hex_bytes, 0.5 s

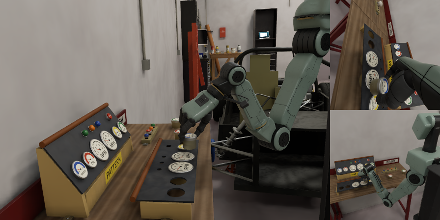R 72 321 966, -28 88 39, -80 1 -60, 31, tips 20 22 149, 20 90 150, 8 54 76, -13 51 67. Base. Camera 450, -1 23 97, 100 5 0

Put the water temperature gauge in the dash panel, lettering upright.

B45C8F60B7F58167CBDCF800800800800800800800800800800800800800800800
